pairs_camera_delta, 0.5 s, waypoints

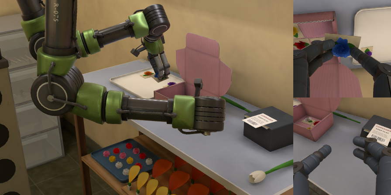R 172 39 1206, 43 2 90, 90 4 -43, 37, tips 0 -27 145, 12 26 147, -12 26 147. L 45 -89 1531, 21 82 53, -44 -41 80, 26, tips 0 22 146, 12 -21 146, -12 -23 147. Base. Camera 651, -4 -92 -40

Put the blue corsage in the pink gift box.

R: position x=+0 y=+0 z=+0 rotation rx=+0.0 ry=+0.0 rz=-0.1 grip=+1 thumb thumb_x=+0 thumb_y=-1 thumb_z=+0 index index_x=+0 index_y=+0 index_z=-1 middle middle_x=+0 middle_y=+0 middle_z=-1 | L: position x=+43 y=+31 z=-71 rotation rx=+5.3 ry=-6.0 rz=-11.6 grip=-15 thumb thumb_x=+0 thumb_y=-4 thumb_z=-1 index index_x=+0 index_y=+4 index_z=-1 middle middle_x=+0 middle_y=+5 middle_z=-1 | base forward=+0 left=+0 turn_left=+0.0
